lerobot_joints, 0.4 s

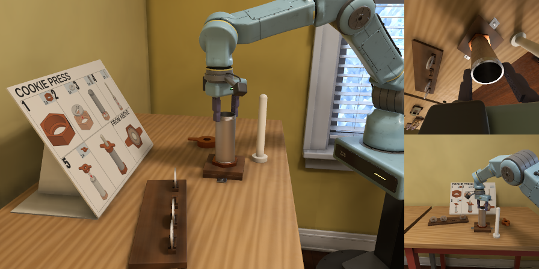R joints -26 48 -31 64 -3 88 34, 679 119 1014, 0 -1 -100, -89 -45 1, 50. Torso joints 502. Base. Camera 918 922 1256, -23 -92 -33, -97 24 0
{"j1.pos": -25.9, "j2.pos": 47.6, "j3.pos": -31.3, "j4.pos": 64.4, "j5.pos": -2.7, "j6.pos": 88.2, "j7.pos": 34.5, "grip.pos": 69, "t1.pos": 502.2, "forward.pos": 0.0, "left.pos": 0.0, "turn_left.pos": 0.0}

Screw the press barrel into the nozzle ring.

{"j1.pos": -30.0, "j2.pos": 50.3, "j3.pos": -45.0, "j4.pos": 65.6, "j5.pos": 6.6, "j6.pos": 91.3, "j7.pos": 76.9, "grip.pos": 56, "t1.pos": 501.6, "forward.pos": 0.1, "left.pos": 0.2, "turn_left.pos": 0.0}
